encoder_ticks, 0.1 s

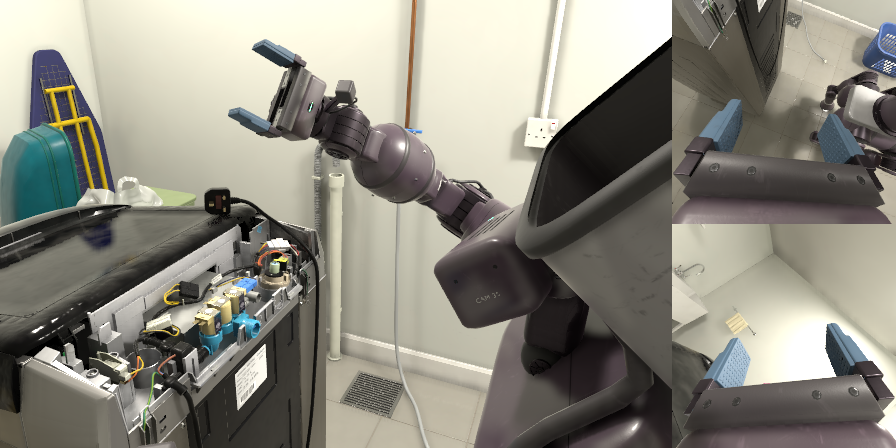R joints 93 84 -8 119 23 -8 0, 738 -203 356, 55 67 50, -10 -55 83, 94. L joints -30 82 87 144 133 -49 134, 501 276 64, 23 -74 -63, -97 -25 -6, 94. Torso joints 17. Camera 321 457 448, 37 -85 -37, -92 -40 1
3102,3001,1952,3407,2315,1955,2045,94,1706,2980,3034,3684,3562,1486,3571,94,17

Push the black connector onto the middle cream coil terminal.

3166,2932,1918,3415,2402,1810,2191,94,1706,2980,3031,3684,3562,1487,3569,94,18
